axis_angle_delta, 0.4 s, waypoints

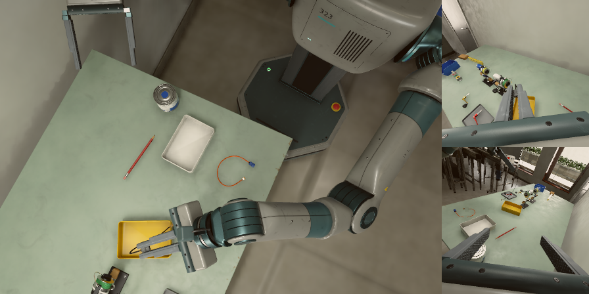R 498 -489 256, 71 48 -51, 63 -77 14, 128. L 826 -134 303, 64 -55 -54, -65 -76 0, 11. Camera 653 -34 1053, -15 -10 -98, -52 85 -1

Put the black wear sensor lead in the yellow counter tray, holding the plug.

right position: 0.0 0.0 0.0; rotation: -0.37 -0.89 0.27 0.1
left position: 3.1 -5.1 -0.9; rotation: 0.01 -0.06 1.00 11.1; gripper: 0.0
